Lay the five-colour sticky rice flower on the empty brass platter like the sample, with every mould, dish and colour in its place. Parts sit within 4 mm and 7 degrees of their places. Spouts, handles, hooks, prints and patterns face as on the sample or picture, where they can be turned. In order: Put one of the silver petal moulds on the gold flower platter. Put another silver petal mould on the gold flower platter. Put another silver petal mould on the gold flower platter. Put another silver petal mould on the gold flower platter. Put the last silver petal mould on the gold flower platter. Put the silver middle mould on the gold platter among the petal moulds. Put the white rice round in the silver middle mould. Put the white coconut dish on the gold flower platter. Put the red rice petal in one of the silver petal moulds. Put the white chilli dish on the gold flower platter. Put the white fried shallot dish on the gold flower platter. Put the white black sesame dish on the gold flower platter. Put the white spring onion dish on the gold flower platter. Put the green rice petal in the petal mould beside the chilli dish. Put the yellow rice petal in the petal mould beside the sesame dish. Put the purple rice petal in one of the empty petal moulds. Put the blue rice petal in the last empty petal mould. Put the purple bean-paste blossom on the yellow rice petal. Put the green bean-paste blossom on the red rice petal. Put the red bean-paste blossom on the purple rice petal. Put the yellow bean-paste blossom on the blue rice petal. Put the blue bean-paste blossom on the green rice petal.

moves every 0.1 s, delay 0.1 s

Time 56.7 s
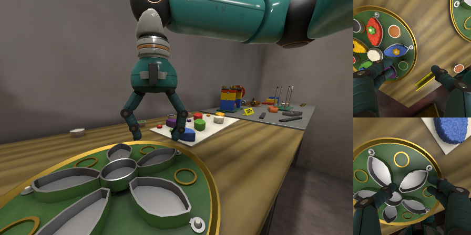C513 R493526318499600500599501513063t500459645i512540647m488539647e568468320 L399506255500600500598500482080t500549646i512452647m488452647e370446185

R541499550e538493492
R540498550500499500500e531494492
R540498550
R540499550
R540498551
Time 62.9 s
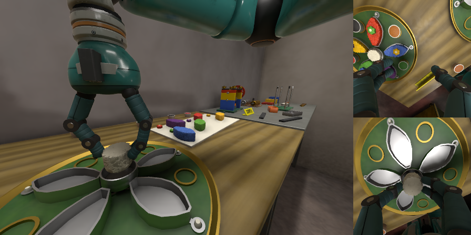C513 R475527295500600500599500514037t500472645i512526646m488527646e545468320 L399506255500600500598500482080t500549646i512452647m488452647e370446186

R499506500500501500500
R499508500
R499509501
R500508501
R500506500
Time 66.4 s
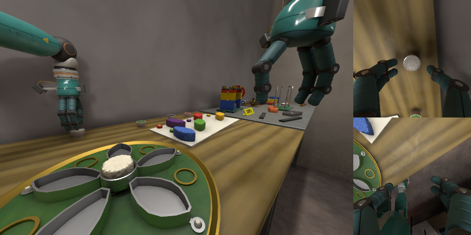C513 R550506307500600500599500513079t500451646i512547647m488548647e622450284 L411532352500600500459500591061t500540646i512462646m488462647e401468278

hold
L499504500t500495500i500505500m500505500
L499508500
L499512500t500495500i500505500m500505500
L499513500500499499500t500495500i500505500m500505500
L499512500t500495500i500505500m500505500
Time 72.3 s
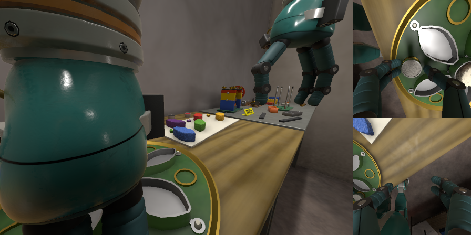C513 R550506307500600500599500513079t500451646i512547647m488548647e622450284 L487536268500600500458500591057t500538646i512464647m488463647e416462285

L500471500t500504500
L500467499
L500468499
L500476500
L500485500
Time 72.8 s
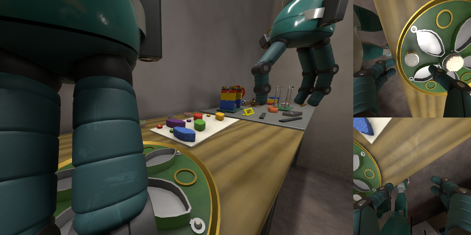C513 R550506307500600500599500513079t500451646i512547647m488548647e622450284 L487520268500600500458500591070t500544645i512457647m488457647e414453283

L500493500
hold
hold
hold
B500499503
B500496510
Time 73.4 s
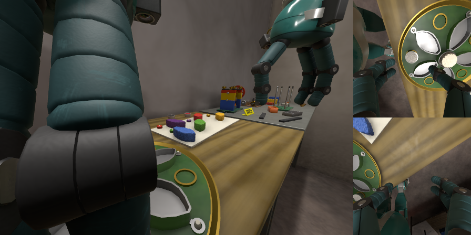C513 R550506307500600500599500513079t500451646i512547647m488548647e621450284 L487518268500600500457500590070t500544645i512457646m488457647e414451282

B501491521
B502487532
B503483543
B504479552
B505475560
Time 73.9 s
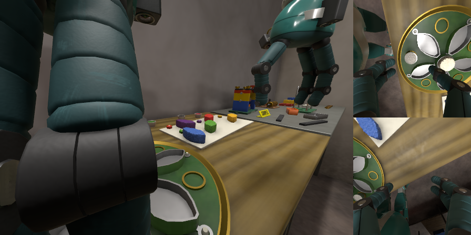C513 R547504309500600500599500516079t500451646i512547647m488548647e619448289 L486515268500600500454500589070t500544645i512457646m488457647e412449280

B506473567
B506471573
B506469577
B507468579
B507468580
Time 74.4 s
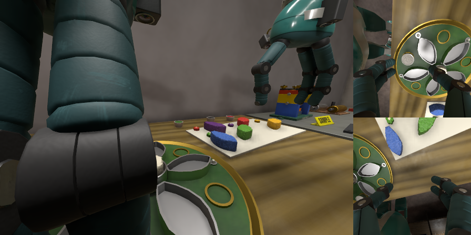C513 R548503310500600500598500519079t500451646i512547647m488548647e620447292 L487515268500600500452500588070t500544645i512457646m488457647e413448278

B507468579
B506469577
B506471573
B506474567
B505476560
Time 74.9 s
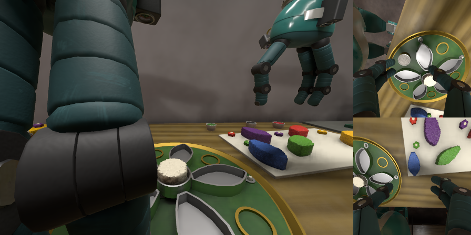C513 R550504309500600500599500517079t500451646i512547647m488548647e622448290 L489515268500600500453500588070t500544645i512457646m488457647e415449279

R499500500 B504479552
B503483543
B502487532
B501491521
B500496510
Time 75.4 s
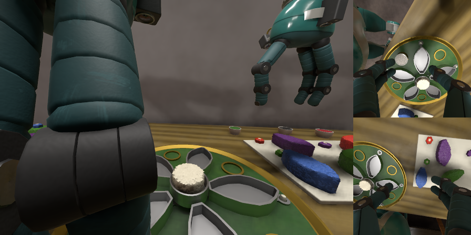C514 R547505303500600500599500515079t500451646i512547647m488548647e618449281 L485516263500600500456500590070t500544645i512457646m488457647e411450276

hold
hold
hold
hold
R506502501500503500500t500503500i500499500m500499500 L497495501
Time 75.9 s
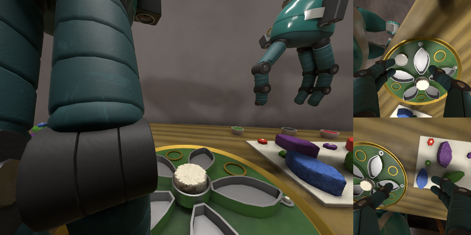C513 R548505302500600500599500513079t500451646i512547647m488548647e619449279 L485516263500600500457500590070t500544645i512457646m488457647e412450277

R513503502500506500500t500506500i500495500m500496500 L491490502
R525505505500511500500 L479487506
R536508508500516500500i500495500m500495500 L465488510
R546511510500521500500i500496500m500495500 L452490511
R553513511500524500500t500501500i500498500m500499500 L443492511
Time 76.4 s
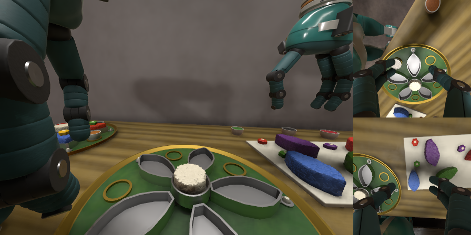C514 R563508305500600500599500489069t500457646i512542647m488543647e626445264 L471510266500600500457500590070t500544645i512457646m488457647e395448267

R557513511500526500500t500505500i500496500m500496500 L439493508
R558513512500526500500t500501500i500499500m500499500e505489465 L439494505e451500444
R557513512500526500500t500504500i500496500m500496500e503493474 L439495502e458498440
R557514513500526500500t500499500i500500499m500499500 L438495498499500501500e464499436
R557514513500526500500i500501500 L439495494e471497433
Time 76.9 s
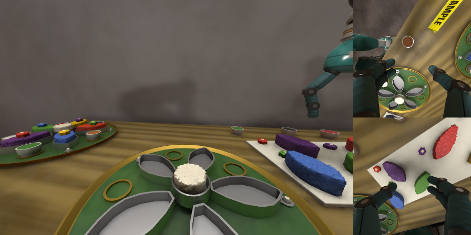C514 R594516311499600500583501444062t500460646i512539647m488539647e628439247 L438507269501600500457500590070t500544645i512457646m488457647e370449236

R556516512500525499500t500499500i500501500 L440495490
R548517510500522499500 L441494486
R538518508500518499500 L441494483
R524516505501511500500 L442494479
R512513503501505500500 L444494475
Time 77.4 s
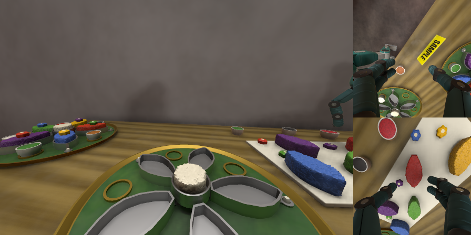C514 R618525316499600500558500418064t500459646i512540647m488539647e628439247 L406504261501600500457500590070t500544645i512457646m488457647e364446198

R504507501 L446495472
L448496470e516495446
R499500500 L455499471
L464502474
L476506482
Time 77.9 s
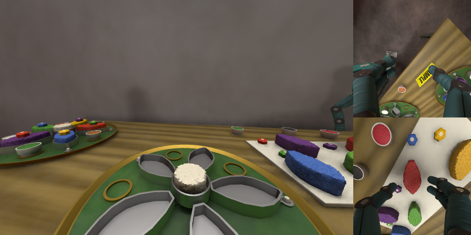C514 R619526316500600500557500418064t500459646i512540647m488539647e628439248 L380503246500600501457499590070t500544645i512457646m488457647e372443171

L487507490499500500500
L495505496
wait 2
L500500500
R500501500t500504500i500496500m500496500
R501504500500501500500t500505500i500495500m500495500
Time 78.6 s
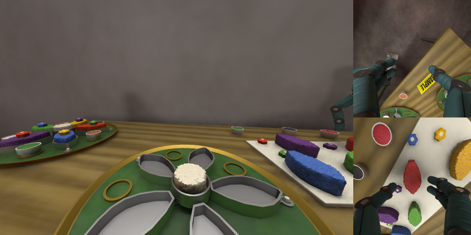C514 R618526316500600500557500418064t500459646i512540647m488539647e628439248 L377505243500600500457500590070t500544645i512457646m488457647e374442168

R501508500t500505500i500495500
R501511500t500505500i500495500m500495500
R501513500t500505500i500495500m500495500
R500511500t500505500i500495500m500495500
R499507500t500505500i500495500m500494500
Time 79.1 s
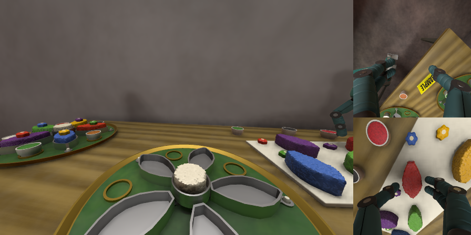C514 R619531316500600500556500417049t500466646i512533647m488533647e628440250 L377505243500600500457500590070t500544645i512457646m488457647e374442168

R500504500t500506500i500495500m500494500
R500502500t500506500i500495500m500494500
Rt500501500i500495500m500499500
Rt500503499i500499500m500497499
R500499500t500506498i500497499m500495498
R500497500t500507498i500497499
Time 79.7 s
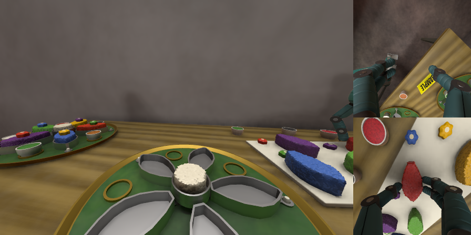C514 R619533316500600500556500417041t500470646i512528647m488528647e628440250 L377505243500600500457500590070t500544645i512457646m488457647e374442168

R499491500500499500500i500496499m500494499
R496484499500496500500
R485477498500485500500i500496499
R473473496500473499500e501499492
R461477495500460499500e502502497
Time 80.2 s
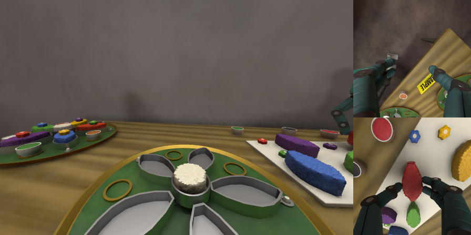C514 R614525316500600500568500427039t500471645i512528647m488528647e628439247 L377505243500600500457500590070t500544645i512457646m488457647e374442168

R452486494500452500500e501504505
R448495494500448500500e500506513
R448499494500447500500e500508518
R448500494500447500500e498509523
R448500494500448500500e496511528
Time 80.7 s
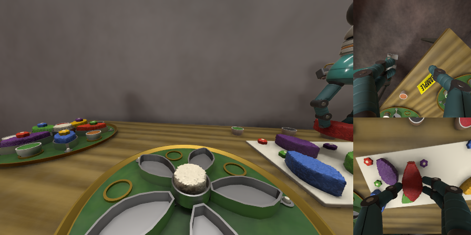C514 R588520313500600500600500509039t500471645i512528647m488528647e628442254 L377505243500600500457500590070t500544645i512457646m488457647e374442168

R448500493500448500500
R448499494500448500500
R448500494500448500500
R448500494500448500500
R448500494500448500500e477515546
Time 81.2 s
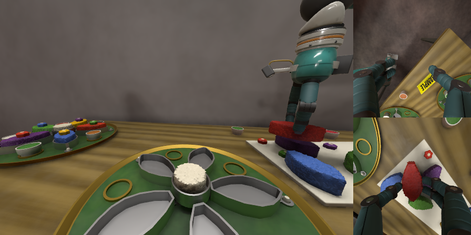C514 R560520309500600500549499587039t500471645i512528647m488528647e622450275 L377505243500600500457500590070t500544645i512457646m488457647e374442168

R448500494499448500500
R448500494500447500500
R448500494500447500500
R448500494500448501500e458514540
R449503494500449500500e453513537
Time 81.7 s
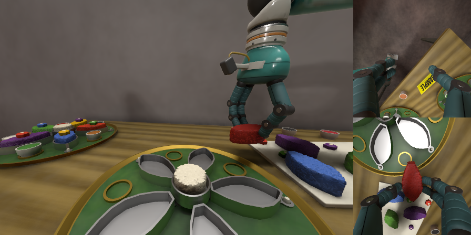C514 R531520306500600500454500589039t500471645i512528647m488527647e603459299 L377505243500600500457500590070t500544645i512457646m488457647e374442168

R454508495500453500500e456514530
R461513495500460500500e460515523 Le500502500
R475515497500475501500
R488515498500488500500
R496507500500496501500
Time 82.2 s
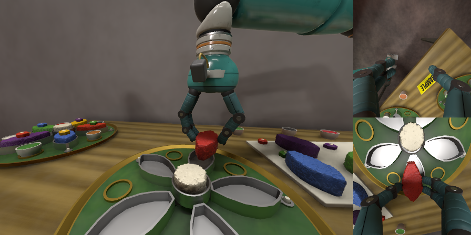C514 R512526304500600500408500540039t500471645i512528647m488528647e586465310 L377505243500600500457500590070t500544645i512457646m488457647e374442168

R499504500
L500500500
hold
hold
R499500499
R498501499
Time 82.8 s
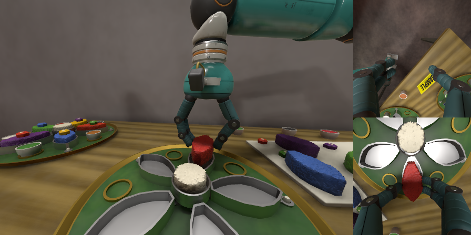C514 R511527303499600500408499538039t500471645i512528647m488527647e586466310 L377505243500600500457500590070t500544645i512457646m488457647e374442168

R498503499500500499500
R499505499
R499508499
R500510500
R500509500
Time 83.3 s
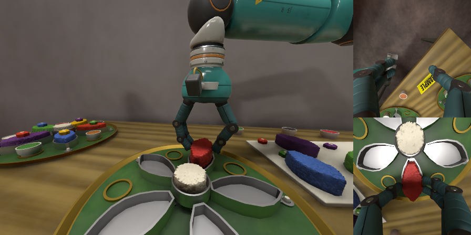C514 R510530303500600500408500538039t500471645i512528647m488527647e584468310 L377505243500600500457500590070t500544645i512457646m488457647e374442168

R500506500
R500503500
hold
hold
R500501500t500504499i500497499m500496499
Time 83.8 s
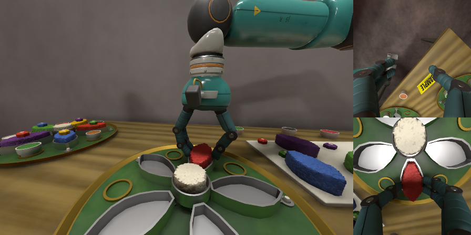C514 R510533303500600500408500538039t500471645i512528647m488528647e584469310 L377505243500600500457500590070t500544645i512457646m488457647e374442168

Rt500501500i500499500m500499500
R500501500t500499500i500501500m500501500
Rt500498500i500502500m500502500
R500499500t500497500i500504500m500504500
R500497500t500496500i500505500m500504500
R500492500t500491500i500509500m500509500
R503487501500501500500t500493500i500507500
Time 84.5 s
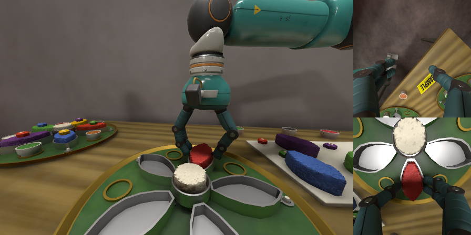C514 R510531303500600500408500538050t500466645i512533647m488533647e584469310 L377505243500600500457500590070t500544645i512457646m488457647e374442168

R516484505500507500500
R531484510500513500500t500498500
R546489514500520500500
R555495517500524500500e552483465
R559499519500526500500e549481460
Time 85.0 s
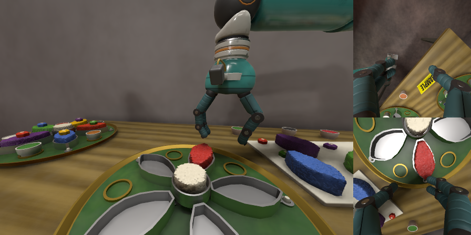C514 R529525309500600500421500562060t500461645i512538647m488538647e603461300 L377505243500600500457500590070t500544645i512457646m488457647e374442168

R559500520500526500500
R558500519500526500500
R558500519500526500500
R559500520500526500500
R559500520500526500500
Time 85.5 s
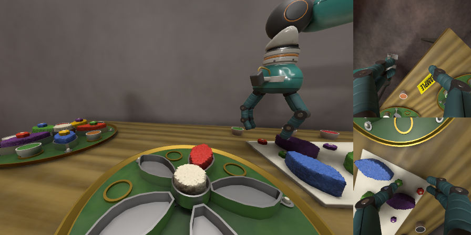C514 R561525319500600500460500592060t500461645i512538647m488538647e621453278 L377505243500600500457500590070t500544645i512457646m488457647e374442168

R558500519500526500500
R558500519500526500500
R559500520500526500500
R559500520500525500500
R558500520500525500500
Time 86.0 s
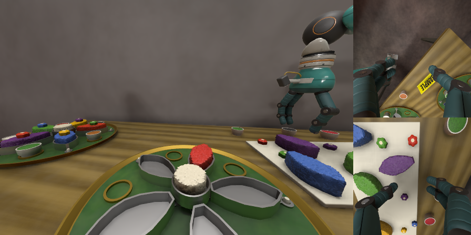C514 R593525330499600500507500600060t500461645i512538647m488538647e626447266 L377505243500600500457500590070t500544645i512457646m488457647e374442168

R558500520500526499500
R558501520500526500500
R557502519500525500500
R552505517500523500500
R543507515500519499500
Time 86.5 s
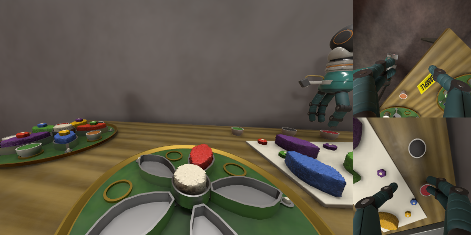C514 R623526340499600500551501586060t500461645i512538647m488538647e626449267 L377505243500600500457500590070t500544645i512457646m488457647e374442168

R528510510500512499500
R514510505500506499500
R505506502
R501503501501501500500
hold
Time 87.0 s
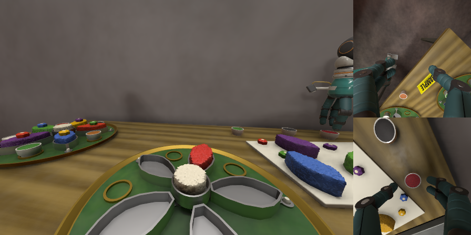C514 R631530343500600500562500579060t500461645i512538647m488538647e625452271 L377505243500600500457500590070t500544645i512457646m488457647e374442168

R500500500500500500500
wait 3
R500504500t500505500i500495500m500495500
R500509500
R501513499t500505500i500495500m500495500
R500514500t500505500i500495500m500495500
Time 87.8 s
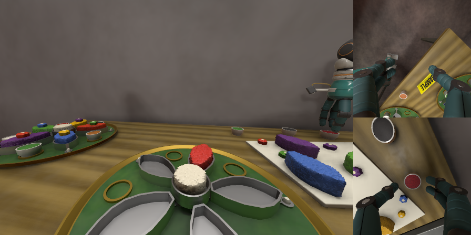C514 R632532343500600500562500579053t500465646i512534647m488535647e625453271 L377505243500600500457500590070t500544645i512457646m488457647e374442168

R500512500t500505500i500495500m500494500
R500508500t500505500i500495500
R500504500t500505500i500495500m500494500
R500502500t500505500i500495500m500494500
Rt500505500i500495500m500494500
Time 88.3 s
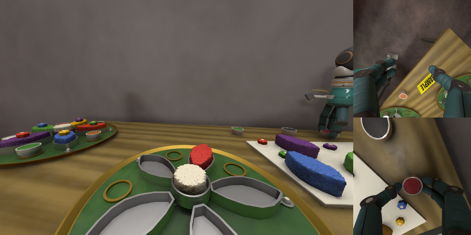C514 R632537342500600500562500579039t500471646i512528647m488528647e625455272 L377505243500600500457500590070t500544645i512457646m488457647e374442168

Rt500502500i500495500m500494500
R500498500i500499499m500498499
R500496500t500505498i500497499m500496498
R499491500t500510497i500495498m500494498
R497484499500499500500t500511497i500494499m500493498
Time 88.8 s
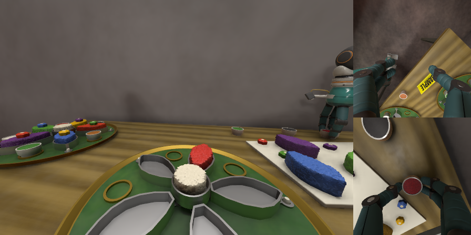C514 R632535342500600500562500579035t500473645i512525646m488525647e625454272 L377505243500600500457500590070t500544645i512457646m488457647e374442168

R489473496500496500500t500509498
R479465491500491500500
R462470485500485499500
R448480481500480499500
R441491478500477500500
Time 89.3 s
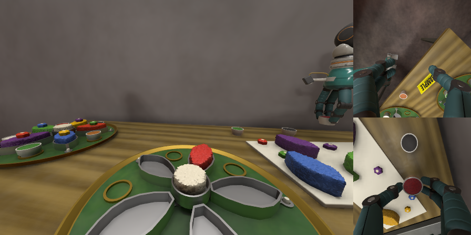C514 R616522337501600500544499590034t500474645i512525647m488525647e626447265 L377505243500600500457500590070t500544645i512457646m488457647e374442168

R440497478500476500500
R439500478499475500500
R438500478499475501500
R438500477499476501500
R439500477500476500500
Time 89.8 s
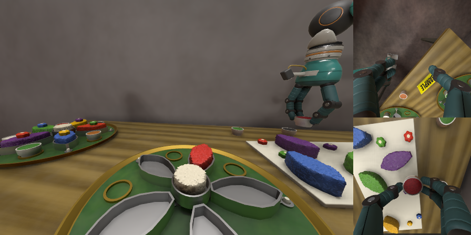C514 R583521325500600500500500600034t500474645i512525647m488525647e626446266 L377505243500600500457500590070t500544645i512457646m488457647e374442168

R439500478500476500500
R439500479500476500500e488517532
R439500478500476500500
R439500478500476500500
R439501478499476501500
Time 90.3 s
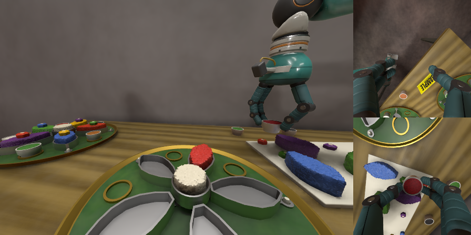C514 R549521313501600501456500590034t500474645i512525647m488525647e618456284 L377505243500600500457500590070t500544645i512457646m488457647e374442168

R439500479499476501500
R439500479500476500500e453518546
R439500478500476500500
R438499478500476500500
R438500478500476500500
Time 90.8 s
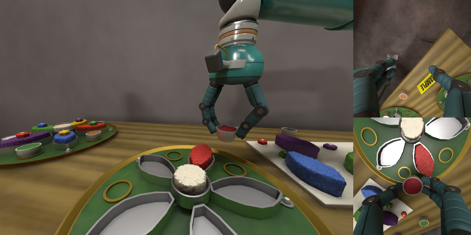C514 R516521301501600500421500562034t500474645i512525647m488525647e590467308 L377505243500600500457500590070t500544645i512457646m488457647e374442168

R438500478499475500500
R438500478499475501500
R439503478500476501500e431504510
R441508478500477501500
R451519482500481501500
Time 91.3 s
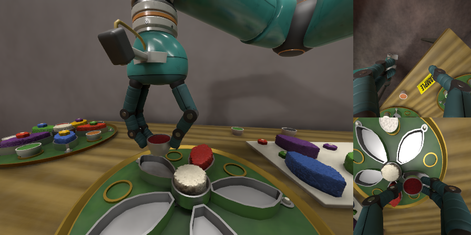C514 R483522290500600500402500521034t500474645i512525647m488525647e553471316 L377505243500600500457500590070t500544645i512457646m488457647e374442168

R464528487500486500500
R481526493500492501500
R493518498
R499510500
hold
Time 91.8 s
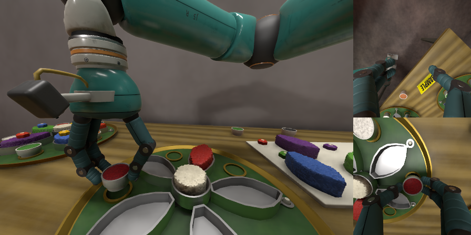C514 R473533286500600500400500507034t500474645i512525647m488525647e542478315 L377505243500600500457500590070t500544645i512457646m488457647e374442168

hold
hold
hold
R500502499
R500505499
R500506499
